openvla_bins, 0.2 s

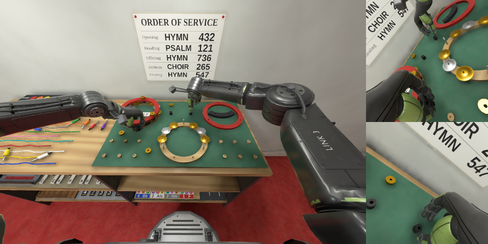R 45 -82 710, -1 69 72, 8 -72 69, 28, tips 15 25 125, 24 68 125, 6 68 125, -10 40 66, -21 39 59. L -209 26 574, -1 70 71, -56 59 -59, 10, tips 15 -33 124, 23 -56 125, 6 -60 125, -10 -40 60, -21 -39 54. Base. Head 0 46. Camera 516, 0 -70 -72

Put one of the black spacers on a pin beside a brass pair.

128 128 128 128 128 128 76 128 128 128 128 128 128 128 128 128 128 128 128 128 128 128 146 128 111 128 108 107 0 129 126 127 128 128 128 128 129 128 128 127 127 128 127 127 128 128 128 128 128
